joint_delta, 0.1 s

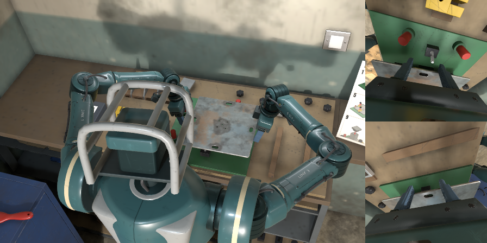R joints 80 40 -87 82 -86 77 130, 529 -179 97, -1 24 -97, -100 0 1, 64. L joints 98 26 -115 81 -69 60 137, 528 94 97, 0 -24 -97, 100 0 0, 64. Torso joints 489. Base. Camera -429 -300 1280, 60 26 -76, 30 -95 -9

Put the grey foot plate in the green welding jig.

R494487505501510483509500 L493487509499507481509499 B500500500
